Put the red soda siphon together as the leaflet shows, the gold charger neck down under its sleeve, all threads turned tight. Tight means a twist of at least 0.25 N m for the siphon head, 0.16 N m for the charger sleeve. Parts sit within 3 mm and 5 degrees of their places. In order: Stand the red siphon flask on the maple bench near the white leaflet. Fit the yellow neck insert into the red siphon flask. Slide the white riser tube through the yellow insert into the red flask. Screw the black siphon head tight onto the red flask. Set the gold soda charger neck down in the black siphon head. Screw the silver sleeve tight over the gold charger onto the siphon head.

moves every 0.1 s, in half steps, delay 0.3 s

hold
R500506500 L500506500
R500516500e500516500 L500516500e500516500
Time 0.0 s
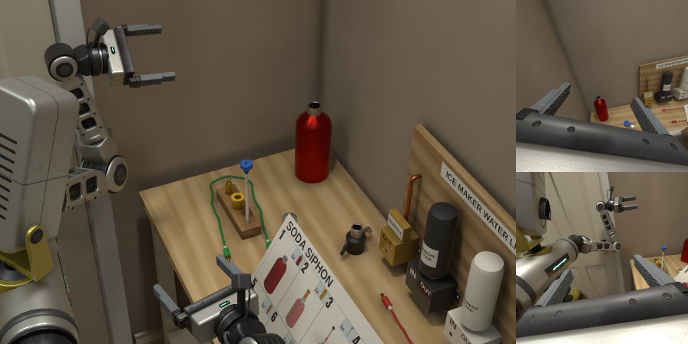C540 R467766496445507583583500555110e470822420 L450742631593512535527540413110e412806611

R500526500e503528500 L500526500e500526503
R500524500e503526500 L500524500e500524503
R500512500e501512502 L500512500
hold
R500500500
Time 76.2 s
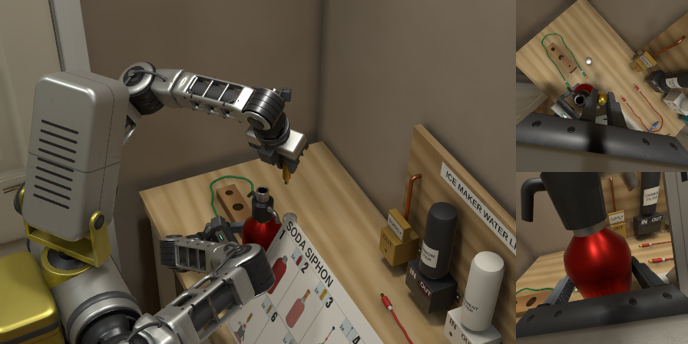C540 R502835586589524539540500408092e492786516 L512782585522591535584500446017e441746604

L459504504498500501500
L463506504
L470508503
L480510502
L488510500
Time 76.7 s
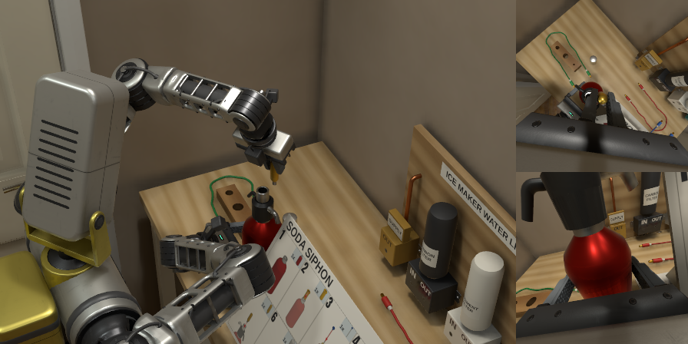C540 R502835586589524539540500408092e492786516 L505783586522591535584500446017e436747609

L496514500
L498518501e496500502
L500522500
L500522500
L500522500
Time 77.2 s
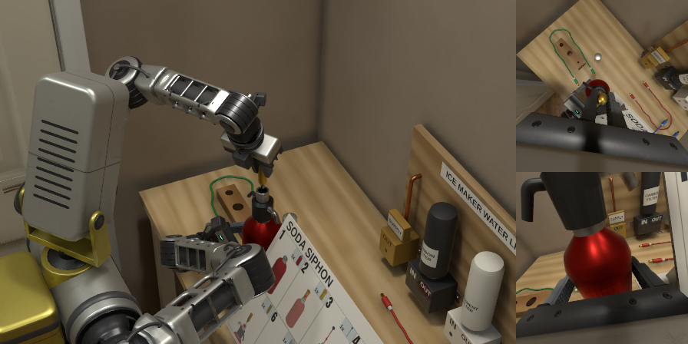C540 R502835586589524539540500408092e492786516 L500786586522591534584500446017e433748612

L500518500
L500514500
L500510500
L500506500
hold
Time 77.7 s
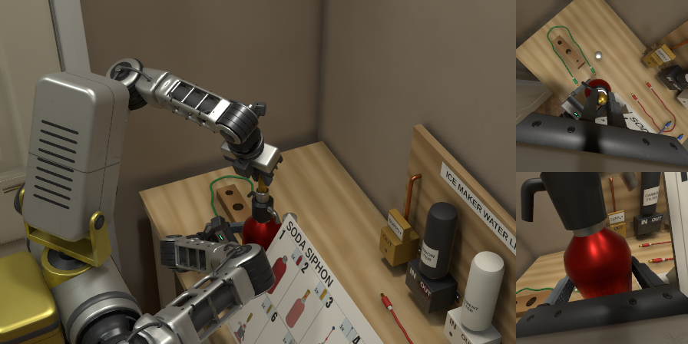C540 R502835586589524539540500408092e492786516 L500792586522591534584500446017e432750613

hold
hold
L500500500500500500521
hold
hold
hold
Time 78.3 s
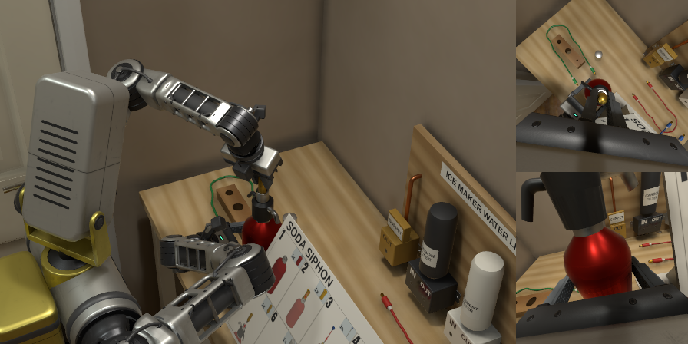C540 R502835586589524539540500408092e492786516 L500793586522591534584500446017e433750613

L499488498
L497468495
L497456495
L500456500
L507472517497494504500
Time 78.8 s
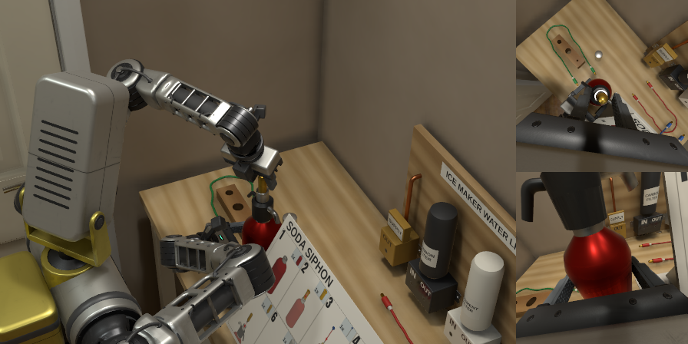C540 R502835586589524539540500408092e492786516 L500792586522591534584500446038e433750613

L516498537495486507500
L526530559493474516500
L532556574489458522500
L532574578489446522518e547536481
L530584575492442518500e549544477
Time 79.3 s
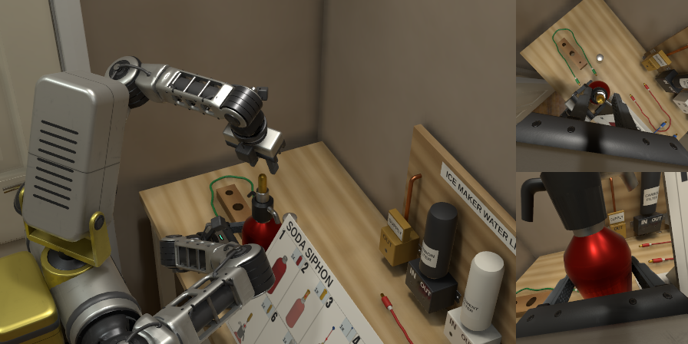C540 R502835586589524539540500408092e492786516 L501784589518593533587501450038e433748612

L527592570492440511500e547552478
L527600565493438504500e542560481
L527604558493436492500e529560491
L524610548491434484500
L521612539490434478500
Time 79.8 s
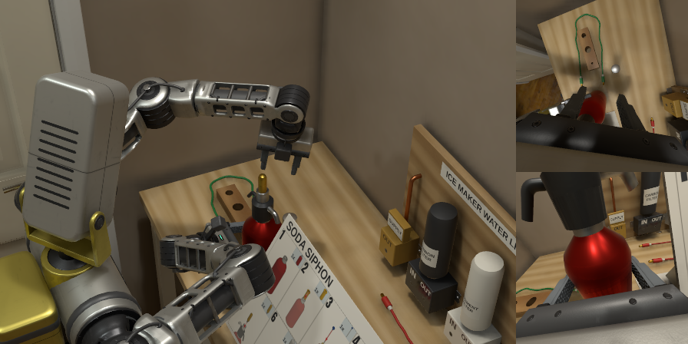C540 R502835586589524539540500408092e492786516 L509804610487596524599515495056e445759607

L518610529488438475500
L514592517486448475500
L508566507489462481500
L504538500494478489500
L502516499
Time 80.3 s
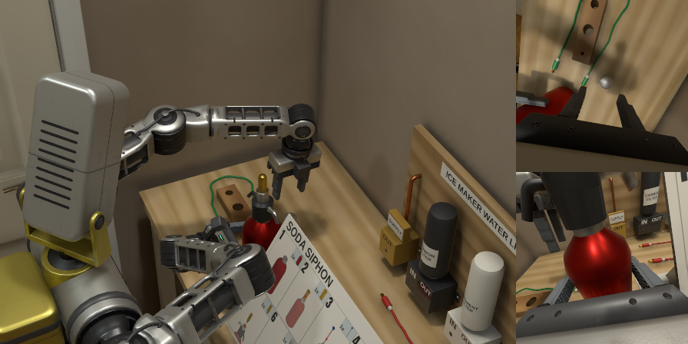C540 R502835586589524539540500408092e492786516 L515834622491599506585504552056e448776608

L500504500499500498500
hold
hold
hold
hold
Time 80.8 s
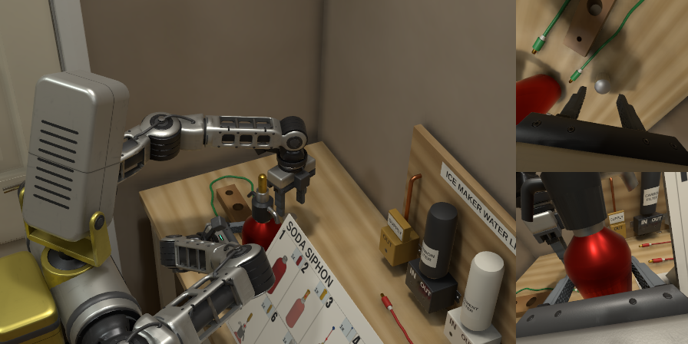C540 R502835586589524539540500408092e492786516 L516844623500600500574500567056e445782612

hold
L503516501
L503536501
L500546500
L498544501e503518496
L500536500e502512495
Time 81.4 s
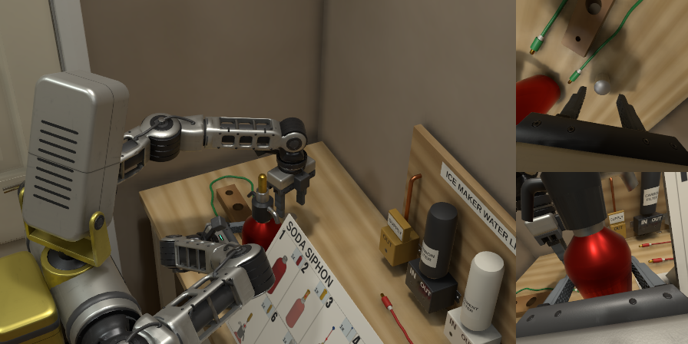C540 R502835586589524539540500408092e492786516 L516846623500600500574500567056e445783611

L500528500e506510494
L501520502
L500516500
L500510500
hold
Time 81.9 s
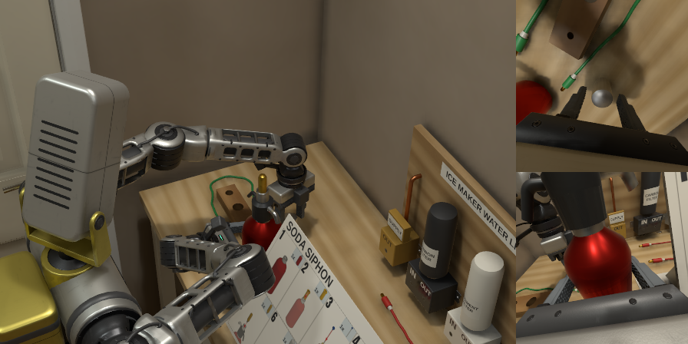C540 R502835586589524539540500408092e492786516 L516856623500600500574500567056e447787610

hold
L500500500500500500460
L500500500500500500460
L500500500500500500462
hold
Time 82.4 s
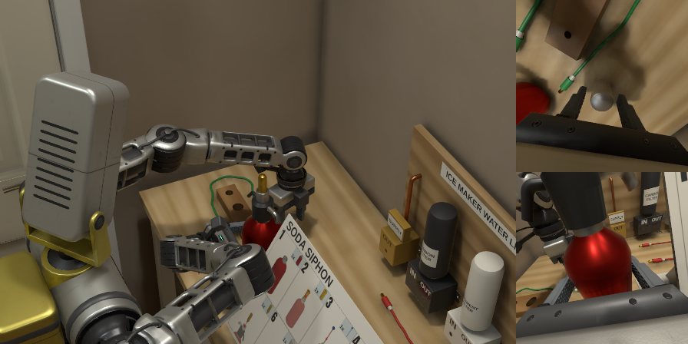C540 R502835586589524539540500408092e492786516 L516858623500600500574500567053e447789609

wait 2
L500478500500498500500
L500450500500494500500
L497420499496476502500
L494400497493456504500
L491386491489436506500
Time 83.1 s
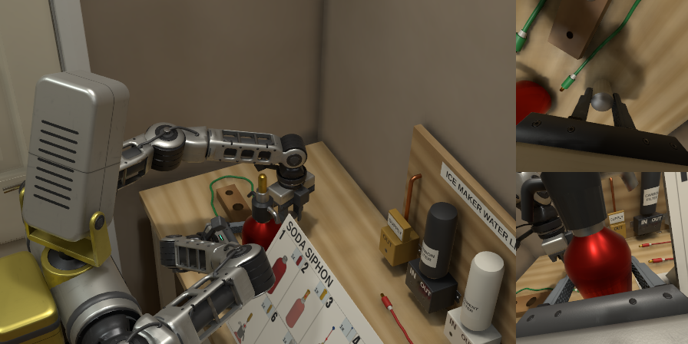C540 R502835586589524539540500408092e492786516 L516855623500600500573500568035e447788610

L487382489490424508500e495442503
L482382485491420509500e492438502
L477384479494418510500e484440504
L475388471497418511500
L473390464500418512500
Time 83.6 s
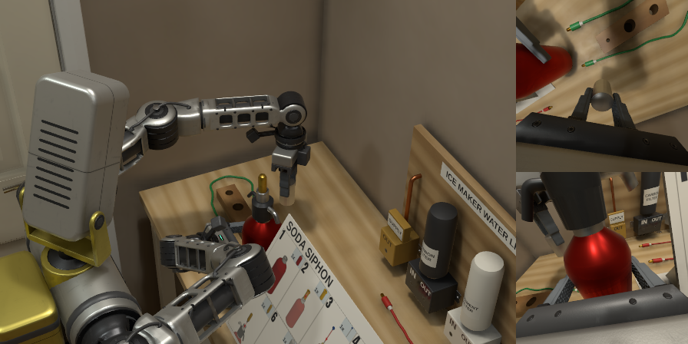C540 R502835586589524539540500408092e492786516 L514826621498600492528508596035e444775612

L471394456503418510500
L470398450507418508500e476442497
L472402440507418505500e476440493
L472410433509418504500e479442487
L474422428511422503500e482446480
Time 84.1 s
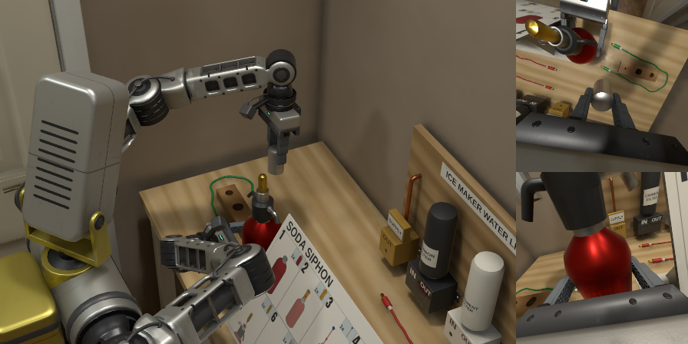C540 R502835586589524539540500408092e492786516 L506796611497599490453507588035e439760613

L477436426512428500500
L486462437509444500500
L494486456506462499500
L497498479502480499500
L498500492
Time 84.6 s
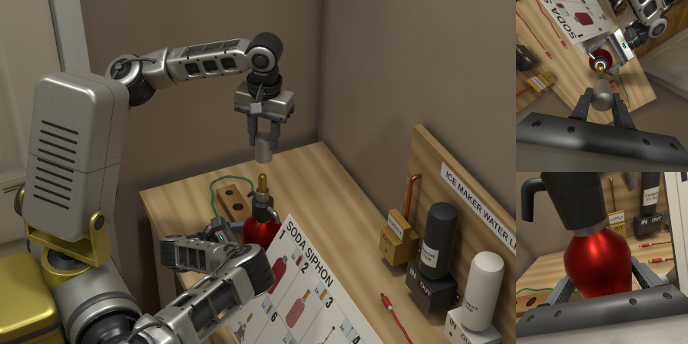C540 R502835586589524539540500408092e492786516 L500774592499600499407500536035e434744609

hold
hold
hold
L501500502
hold
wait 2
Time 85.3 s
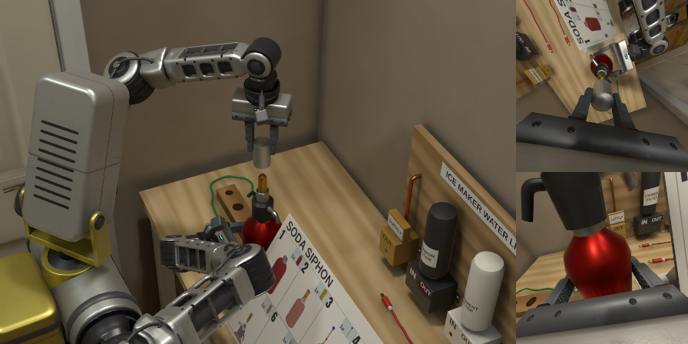C540 R502835586589524539540500408092e492786516 L499774588500600500403500524035e434742607

L501504493
L500510488
L500514488
L501518490
L502532495
L500546500
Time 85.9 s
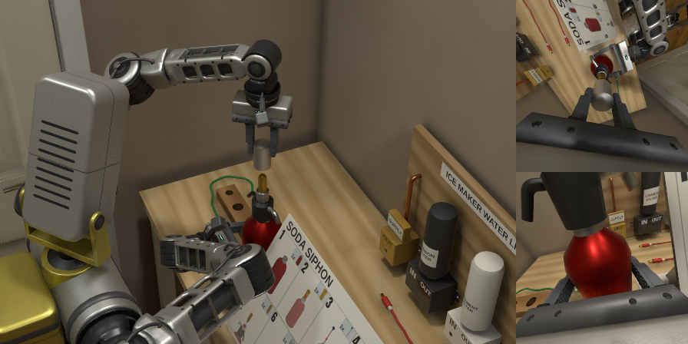C540 R502835586589524539540500408092e492786516 L499775587500600500403500524035e434742607

L498550501
L500546500e495512512
L500534500
L500520500
L500514500
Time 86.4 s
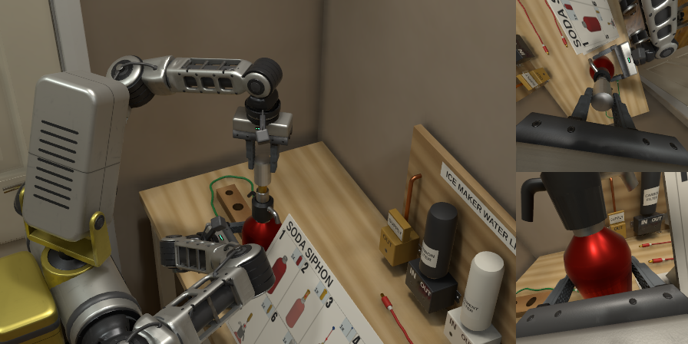C540 R502835586589524539540500408092e492786516 L499784586500600500403500524035e434746610

L500512500
L500508500
hold
hold
L500500500
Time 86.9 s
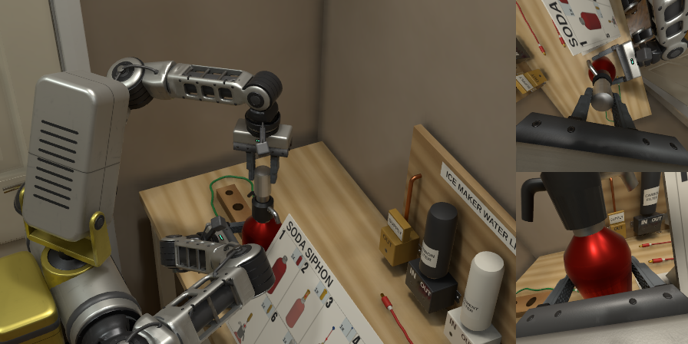C540 R502835587589524539540500408092e492786516 L500791586500600500403500524035e433748612

hold
hold
hold
L500502500500532500504
L500502500500566500500
L500504500500592500500
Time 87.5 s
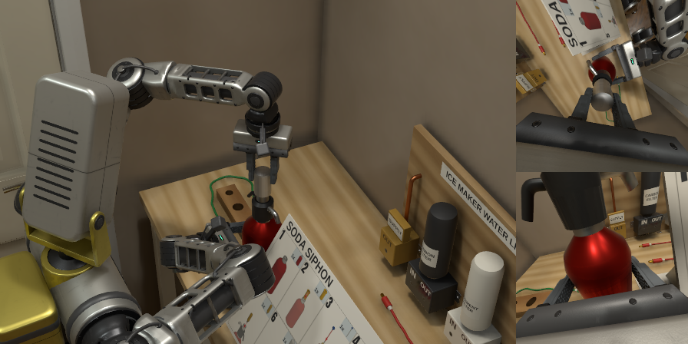C540 R502835586589524539540500408092e492786516 L500791586500600500403500524035e433748612

L500504500498610501500e503514505
L500504500498618501500
L498504501500620500500
L499504503500620500500e505514504
L499504503500618500500
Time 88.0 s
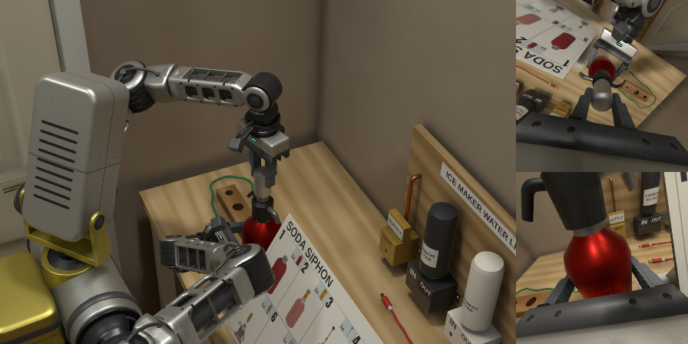C540 R502835586589524539540500408092e492786516 L500791585500600500446500584035e434751613

L499504503500618500500
L499504503501618502500e505512502
L499504503501618502500
L499504503500620500500
L499504503500620500500e496494500
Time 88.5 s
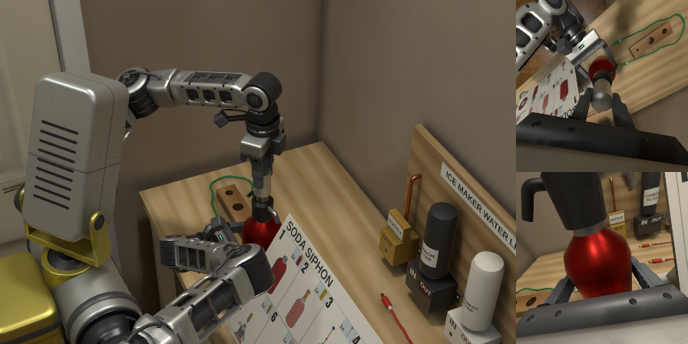C540 R502835587589524539540500408092e492786516 L500791585500600500553500585035e436755614

L499504503502618499500
L499504503502618499500
L502504504502618499500e503504501
L502502504502618499500e497492499
L502504504502618499500e497496499
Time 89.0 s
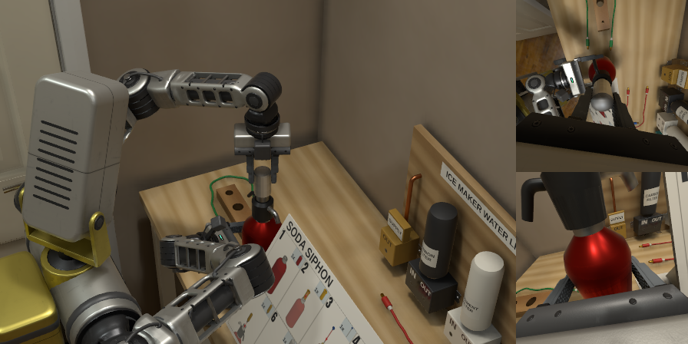C540 R502835587589524539540500408092e492786516 L499791585500600500599500489035e436756614

L502504504502618499500
L502502504502616499500e504510503
L502502504500602500500
L501504502499580498510
L501504502501546497500
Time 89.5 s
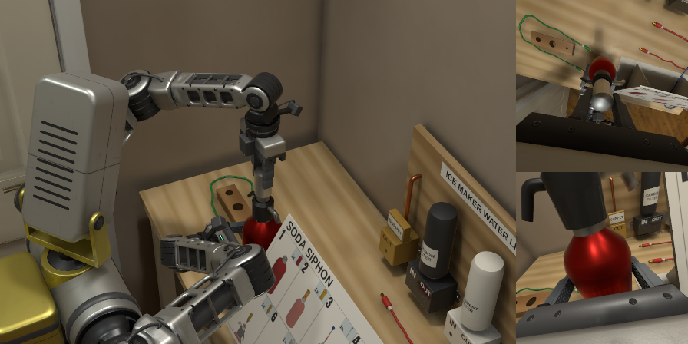C540 R502835587589524539540500408092e492786516 L499791585500600500534500406035e436757614

hold
hold
hold
hold
hold
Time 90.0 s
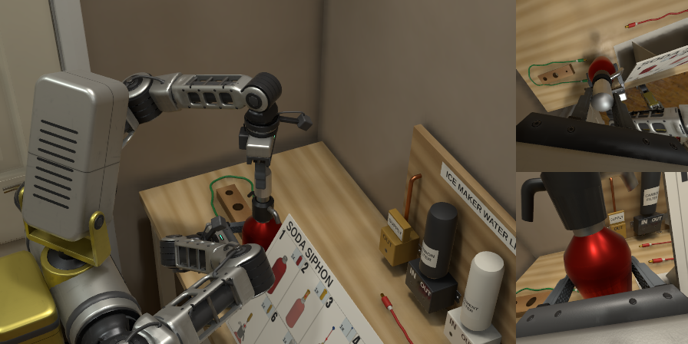C540 R502835586589524539540500408092e492786516 L499791585500600500485500401035e437759614

hold
L500498500500500500500
hold
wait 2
L500500500500466500500e496488497
L500500500500430500500
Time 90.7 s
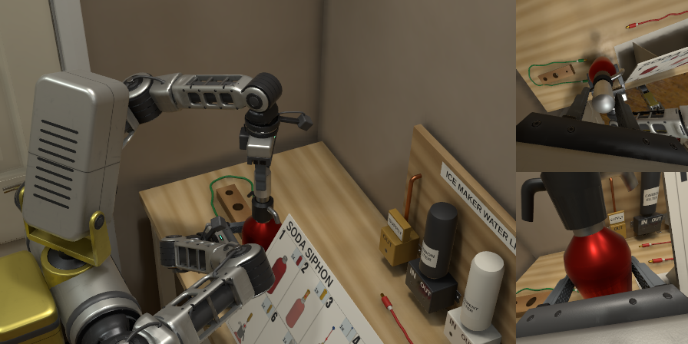C540 R502835586589524539540500408092e492786516 L499791586500600500486500401045e437759614

L500500500500406500500
L500500500500390500500
L500500500500384500500e496486497
L500500500500382500500
L500500500500382500500e494482497
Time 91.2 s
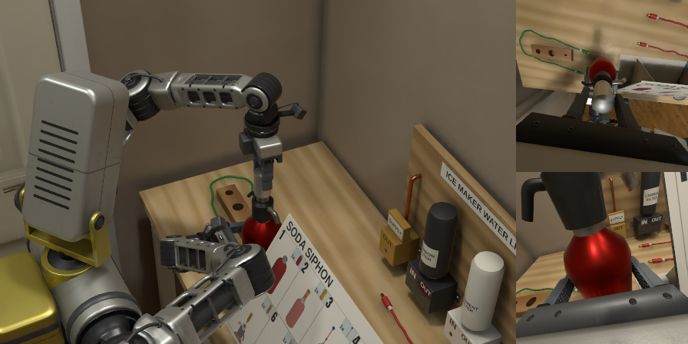C540 R502835586589524539540500408092e492786516 L500791586500600500540500408045e436757614

L500500500500382500500
L500500500500380500500
L500502500498380501500e496490497
L500500500498382501500
L500498500500382500500e494482494
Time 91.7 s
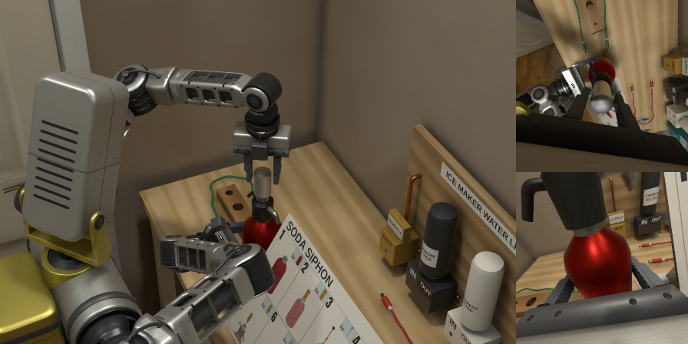C540 R502835586589524539540500408092e492786516 L500791586500600501600500496045e435753613

L500500500500382500500
L500500500500382500500e494482494
L500500500500382500500
L500500500500382500500
L499500498500382500500e495480491
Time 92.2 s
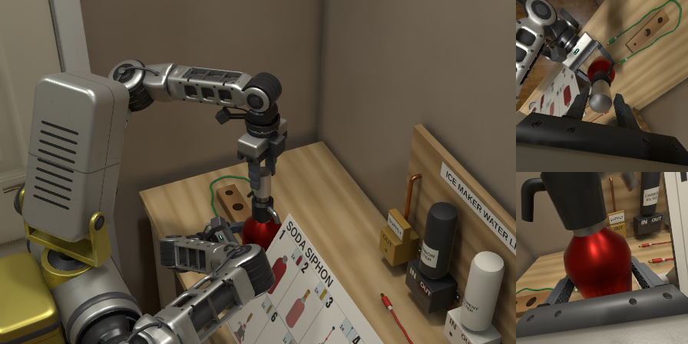C540 R502835586589524539540500408092e492787516 L500792586500600500547500588045e434750612

L500500500500380500500
L502500499500380500500e495480491
L500500500498382501500
L500498500500382500500e493478488
L500500500500384500500
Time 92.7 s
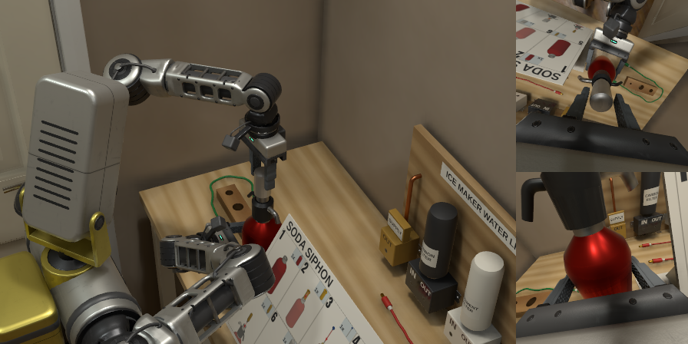C540 R502835586589524539540500408092e492787516 L500792586500600500441500580045e432745610

L500500500500398500500
L500500500500420500483e495484491
L500500500500454500500
L500500500500484500500
hold
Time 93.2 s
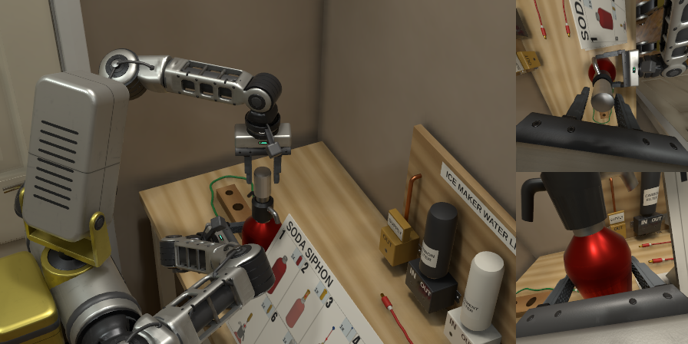C540 R502835586589524539540500408092e492786516 L499792586500600500400500491044e431740608

hold
L500500500500500500504
hold
hold
hold
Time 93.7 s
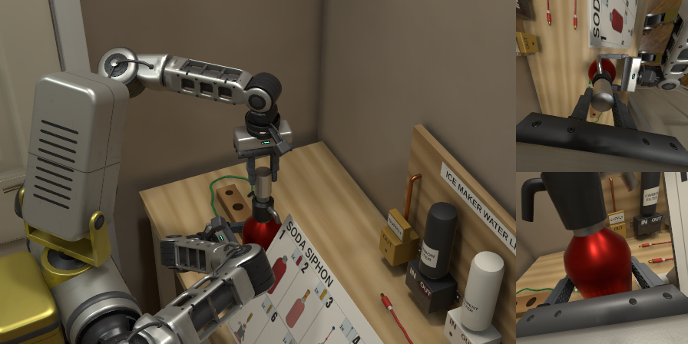C540 R502835586589524539540500408092e492786516 L499792586500600500403500477035e431739607

hold
L500500500500534500500
L502500499500570500500
L500500500500596500500e503516510
L500500500500610500500
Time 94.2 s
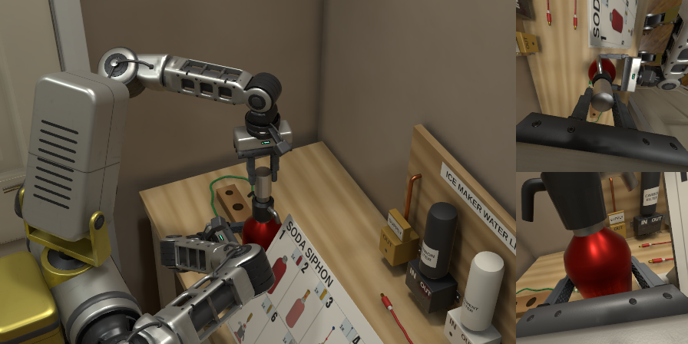C540 R502835586589524539540500408092e492786516 L499792586500600500402500480035e431739607

L500500500500618500500e505518509
L500500500500620500500
L500500500500618500500
L498500501500618500500e505516509
L498500501500618500500
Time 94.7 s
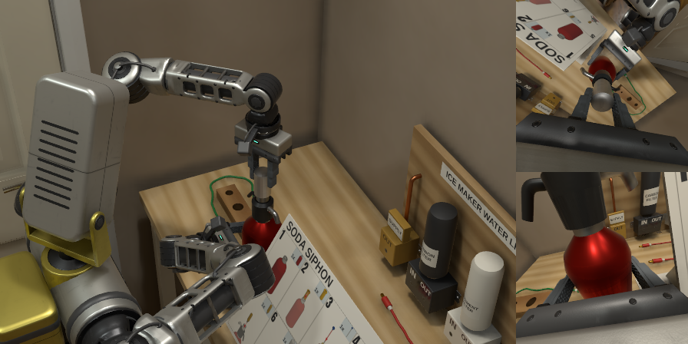C540 R502835586589524539540500408092e492787516 L500792586500600500429500570035e432743610

L497500499500618500500
L498500501500620500500e505514504
L498500501500620500500
L498500501502618499500
L499500503502618499500e506512503
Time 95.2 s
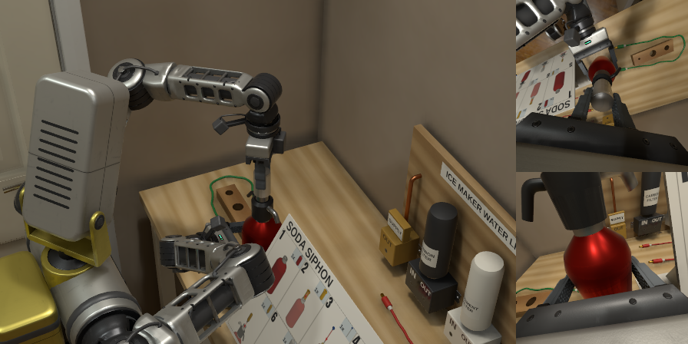C540 R502835587589524539540499408092e492786516 L500792585500600500532500595035e433749612

L501500502500618500500
L501500502502618499500
L501500502502618499500e504510503
L499500503502618499500
L501500502502618499500
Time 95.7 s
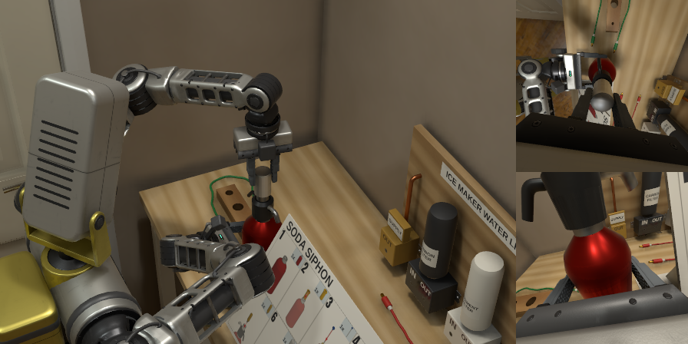C540 R502835587589524539540499408092e492786516 L500792585500600499599500512035e435753613

L501500502502618499500e503510501
L501500502502620499500
L501500502502616499500
L501500502500602500500e503506501
L503500501500584500510
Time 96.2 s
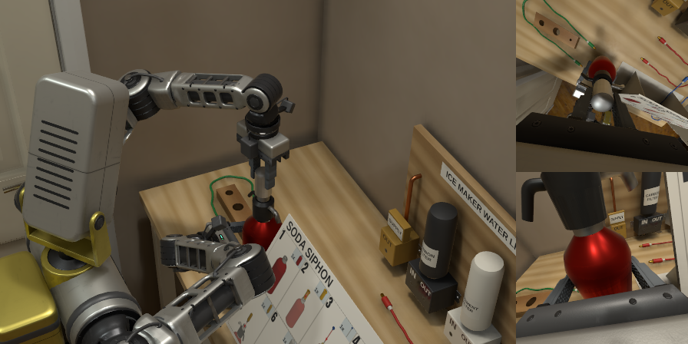C540 R503835587589524539540500408092e492786516 L499792585500600500554500416035e436757614

L503500501502548499509
L500500500500516500500
hold
hold
hold
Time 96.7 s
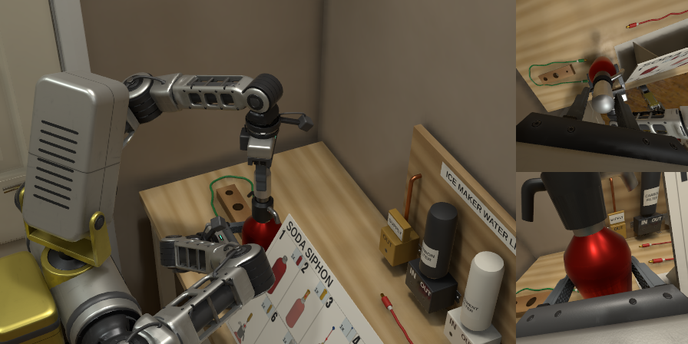C540 R502835586589524539540500408092e492786516 L500792586500600501485501401044e437759614

L500500500500464500500
L500500500500424500500e496490500
L500500500500400500500
L500500500502388499500
L500500500500384500500e495486498
L500500500500382500500
